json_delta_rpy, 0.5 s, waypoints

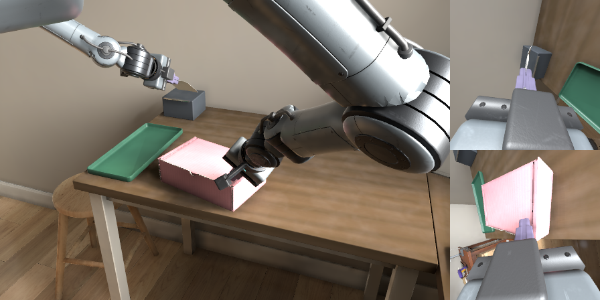R 436 -99 805, 37 60 -71, 17 -79 -58, 0. L 664 287 898, 85 18 -50, -49 -10 -87, 0. Base. Camera -210 -527 1289, 72 51 -48, 57 -82 -1

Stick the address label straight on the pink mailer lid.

{"right": {"position": {"x": -1.1, "y": -0.5, "z": -1.6}, "rotation": {"roll": 0.0, "pitch": -0.3, "yaw": 0.5}}, "left": {"position": {"x": -73.9, "y": -106.0, "z": -3.9}, "rotation": {"roll": 0.0, "pitch": 0.1, "yaw": -4.6}, "grip": 0.01}, "base": {"forward": 0.1, "left": -0.3, "turn_left": 0.0}}
